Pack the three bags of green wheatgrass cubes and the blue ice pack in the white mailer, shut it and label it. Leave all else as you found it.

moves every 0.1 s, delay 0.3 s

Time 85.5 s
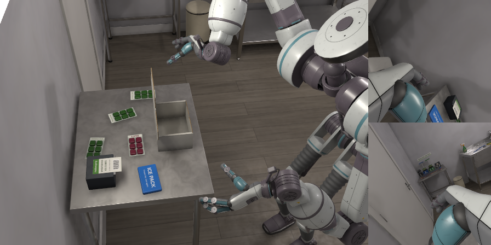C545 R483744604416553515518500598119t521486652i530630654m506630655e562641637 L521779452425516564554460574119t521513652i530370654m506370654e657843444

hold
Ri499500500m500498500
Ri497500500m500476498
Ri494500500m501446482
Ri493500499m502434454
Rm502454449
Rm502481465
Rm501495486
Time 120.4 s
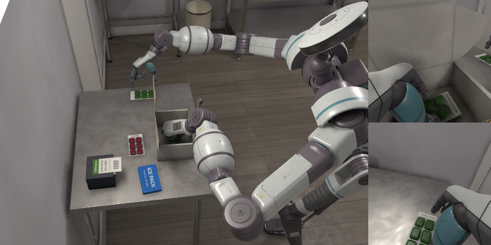C545 R444812630505590457400501490064t521501653i521617655m509554593e576783678 L483814545497591541600500508031t521477653i521406655m508445589e541771413

Rm500500501 Lt500499500i500501500
Rt500499500i500501500 Li500501500
Rt500505500i500496501m500500498 L500500500t500498500
Rt500501500i500497500m500500501
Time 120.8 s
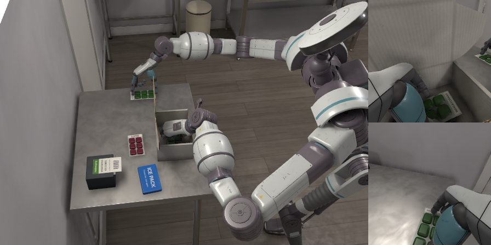C545 R444817627505590457400500490065t521500653i521616654m508554593e577786677 L483815545497591540600500508037t521482653i521403655m508446592e541771413

R500500501t500499500i500501500m500500501
Rt500505500i500495500m500500499
Rm500500496
hold
Rt499506500i500494500m500500496
Rt499507500i500493500m500500497
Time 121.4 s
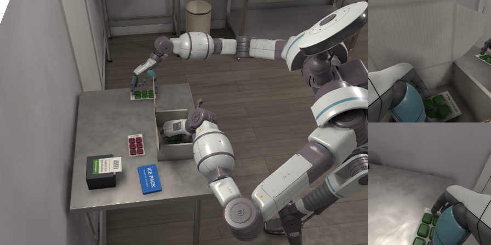C545 R444817628505590457400500490060t522503654i522614655m508554592e577786677 L483815545497591540600500508036t521481653i521403655m508446592e541771413

Rt500508500i501492500m500500497
Rt500509500i500491500m500500497
R500499499500499501500t500510500i500490500 L500497500t500502500i500498500
R500486499501495502500i500489500m500500498 L500483500t500505500i500495500
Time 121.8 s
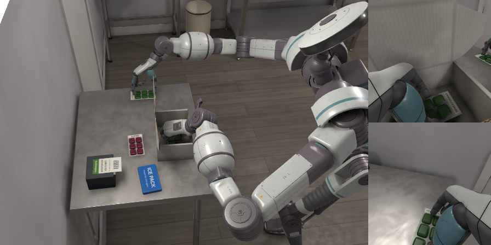C545 R444817628504590457400500490050t522510653i522607655m508554587e577786677 L483815545497591540600500508036t521481653i521403655m508446592e541771413

R503471497503491503500t500512499i501488500m500500498 L500466500t500509500i500491500e494483500
R514462491504487504500t500513499i501488500m500500498 L500453499t500511500i500490500e492474499
R527466484505484504500t500514499i501487500m500501498 L501448494500499500500t500511500i500489500e494473494
R537473479505483504500t501515499i501485499m500501498 L504459477t500511500i500490500e505476483
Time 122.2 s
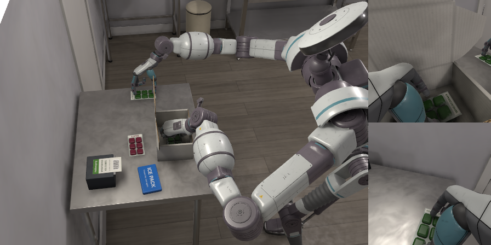C545 R444813627505591458401499486050t521510654i521606655m508555584e576784678 L483810545497591540600500508041t521484653i521400655m508446592e540768412

R542477475504483504500 L505473460500498500500t500511500i500490500e519481467
R544480473504484504500t501517499i501483499m500500498 L505487447500498500500e531487459
R545480472504484503500 L505494443500498500500e538490456
R545480473504484503500 L505498442499498500500e541490457
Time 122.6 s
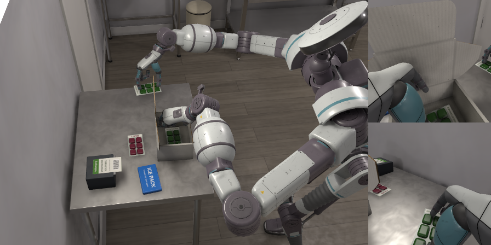C545 R456801621507594467407494464050t521511653i521607655m508556582e581779683 L484792539496592540600500509062t521498653i521386655m508446592e542758405

R544481474504484503500 L506498444499497500500e543489459
R541482471504483503500 L506498444500497500500e545488462
R537482466504482504500m500500499 L505498444500497500500e546487465
R529486460504482504500 L498504444499497499500e543491470
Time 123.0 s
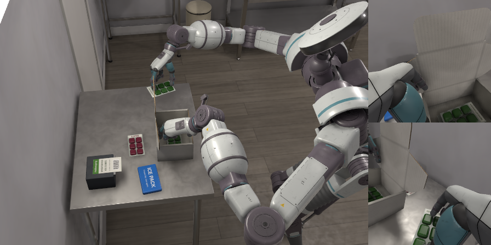C545 R474793609507597475418492444050t522510653i521607655m508555580e587774688 L485790516495592540599500513070t521504653i521381655m508446592e558754387

R519487455504482504500 L490508447499497499500e537492477
R509492449504482503500 L477519458500497500500e523498487
R500494446505483503500 L465527470500497500500
R495497445505484504500 L457533482500497500500
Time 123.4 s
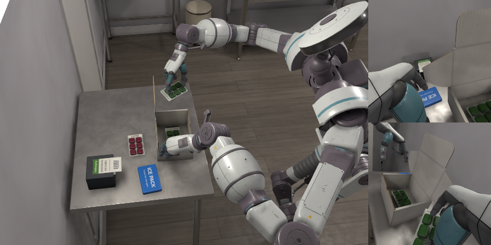C545 R488786595506598484435491425050t522510653i521607655m509555579e583774686 L486790493493592539599500517070t521504653i521381655m508446592e576750374

R492496445504484504500 L455532490499497500500
R493497445504484504500 L461530496499497500500
R493497446504484504500 L469523498e483510512
R494502447504485505500 L482513499500498501500
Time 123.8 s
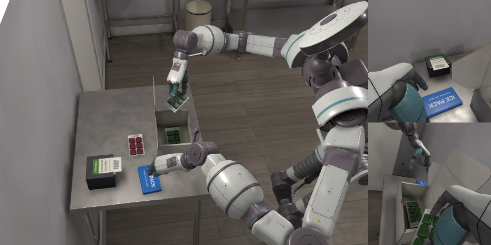C545 R488784574503600492455494411050t522510653i521607655m509555579e564780671 L471801481492592539598500521070t521504653i521381655m508446592e575754376

R495509450504486504500 L493504500
R496526465503490503500
R498540482501494502500
R500544496
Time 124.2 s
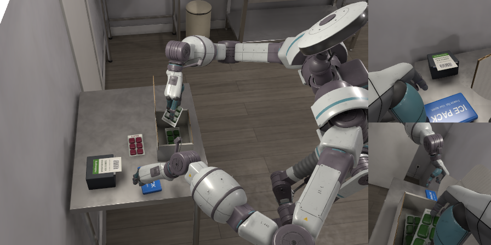C545 R484785552499600498477498403050t522510653i521607655m509555579e547783654 L460809480491592538597499523070t521504653i521381655m508446593e570757379

R501537500
R501530501
R500525500e509507504
R500514500
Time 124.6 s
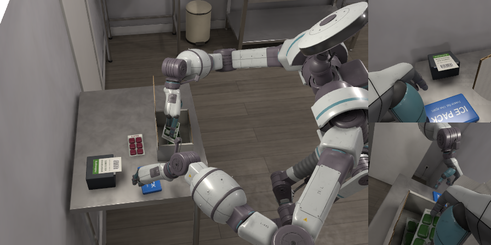C545 R483800545497600500485500401050t522510653i521607655m509555579e549790651 L460809480491592538597500524070t521504653i521381655m508446593e570757379

hold
hold
R500500500
L500501502t500498500
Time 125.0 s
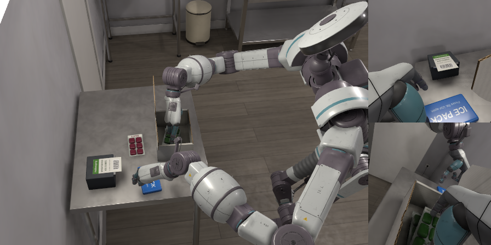C545 R483808544497600500484500401050t522510653i521607655m509555579e551792652 L460809480490592538597500524070t521504653i521381655m508446593e570757379

Rt500511500i501489500m500500503 L498507510t500495500i500504500
Rt500499500i500500501m500499508 L495514520500501500500
Rt500491500i500508500m500500510 L494521526t500499500i500499500
Rt500490500i500509500m500500508 L494524525t500494501i500504501m500500499
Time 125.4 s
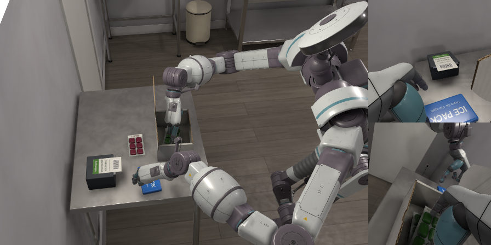C545 R483808544497600500484499401050t522510653i521607655m509555579e551792652 L460809481490592538597500524068t521502653i521381655m508446593e569758380

Rm500500506 L496524517t500499500i500501500m500500501
L498521508t500498500m500499500e495508507
L500512502t500492500i500506500m500500497
R500500500m500500501 Lt500484500i501514501
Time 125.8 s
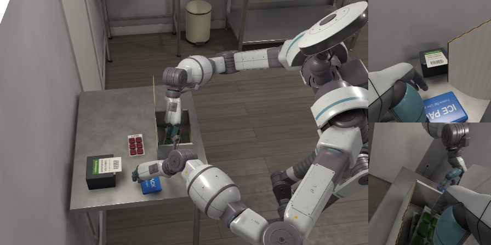C545 R483808545497600500484499401062t521502654i521614655m508555590e551792652 L458818491491592538597500523061t522497654i521386656m508446592e563764387

Lt500504500i500498500m500500501
L499501500t499509499i500493499
Lt499511499i500492498
Lt499507499i500497499
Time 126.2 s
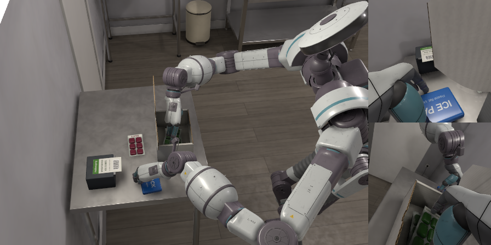C545 R483808544497600500484499401064t521500654i521615655m508554593e551792652 L458822492491592538597500523051t522490654i522393656m508446590e563765387

L500501500t500497500i500501500
L499501500t500490500i500506500
L498501500t500487500i500509500
L498501499t499487500i500510500
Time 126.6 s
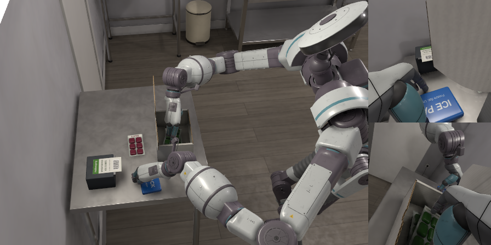C545 R483808545497600500484499401064t521500654i521615655m508554593e551792652 L458822492491592538597500523066t522501653i522385654m508445593e563765387

Lt499487500i500511500
Lt499499500i500501500
Lt499493500i500507500m500500499
Lt499486500i501514500m500501496
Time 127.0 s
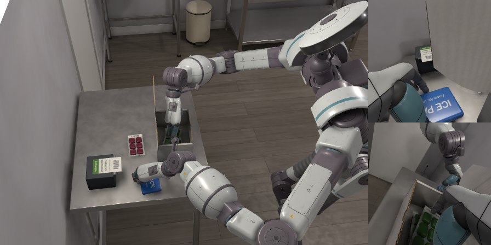C545 R483808545497600500484499401064t521500654i521615655m508554593e551792652 L458822492491592538597500523051t523491653i522394654m508445593e562765387

Lt500481499i502519499
R500491500t500499500i500502500 L501493499m500500496
R500475500 L502477499500501500500t500479499i502519499m500500496
R499458501500499501500 L509461497500502501500t500480499m500500496
R499449503501497502500 L523455494500502501500m500500496e513478484
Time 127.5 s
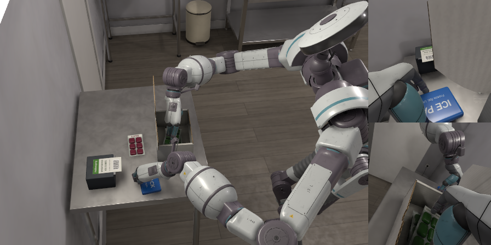C545 R483808545497600500484499401064t521500654i521615655m508554593e551792652 L458822492491592538597500523049t523490653i521396655m508446589e563765387

R497447508501494504500 L536459491500502500500e521477479
R493450513500489507500 L543463489500503500500m500500496e527478477
R490457518500485508500 L545467493500503499500e527481479
R489462521500483509500 L544467501500503499500t502481499m500499497e522481483
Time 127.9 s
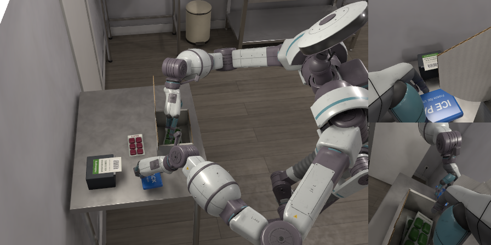C545 R482791545494600500487499401066t521499653i521617655m508554593e545783651 L464807490491592538598501521049t521490653i521395655m508446584e568757381

R489464521500483510500 L537471517500503499500
R489466522500483510500 L525480535500503499500
R487468523501483509500 L511489550500503499500
R485473525501483509500 L500496557500503499500e454509532
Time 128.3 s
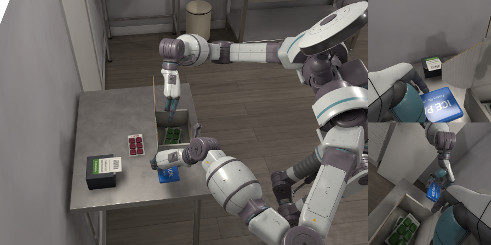C545 R478773553482598497509499400066t521499653i521617655m508554593e542775653 L482793488492592539598501517049t521490653i521395655m508445580e576750375

R484478527501484509500 L495500558500503499500e452510537
R484483529500484510500 L494501558500503499500e453509540
R484487531500483510500 L495501557500502500500e455509543
R482491534501483510500 L495499557500502500500e458508544
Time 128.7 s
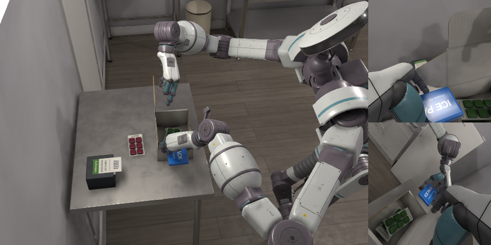C545 R473760562469595491533502406066t521499653i521617655m508554593e540768655 L486789508494592539599500513050t522490653i521396655m508445580e559754386

R482496533501485509500 L495505555500502500500e463510544
R483499529500487508500 L495514551500502500500e470513542
R488502520500491505500 L496528538e482518532
R495501509501496503500 L497539520500501501500e496523516
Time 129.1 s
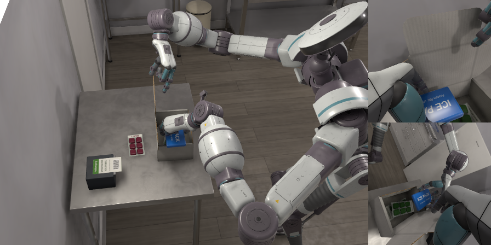C545 R465754575459589482554508417066t521499653i521617655m508554593e541765658 L484789532496592539599500510050t522490653i521396655m508445580e542757405

L500543505e505524504
R501499498 L501535498e508519498
L501521498e506512497
L500509499e503505498
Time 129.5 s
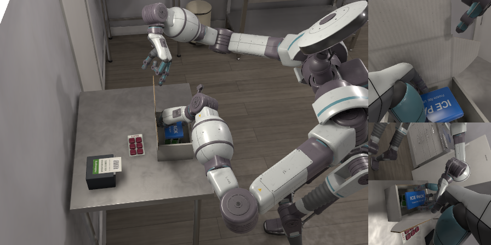C545 R461755583455586477563512423066t521499653i521617655m508554593e542765659 L483802546497592538600500508050t522490653i521396655m508445580e538766414

hold
hold
hold
Rt500502500i500498500 L500500500t501490500i501510500
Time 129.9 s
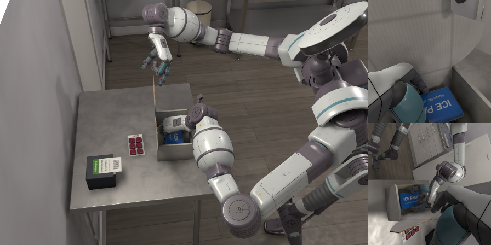C545 R461754582455586478562513423066t521499653i521617655m508554593e542765659 L483810545497592539600500508050t522490653i521396655m508445580e539769413

Rt500506500i500494500 L500499500t499500500i500501500
Rt500509500i500492500 L500498500t500501500i500499500
Rt500511500i500490500 L500496500
Rt500510500i500490500 L500487500t500501500i500499500
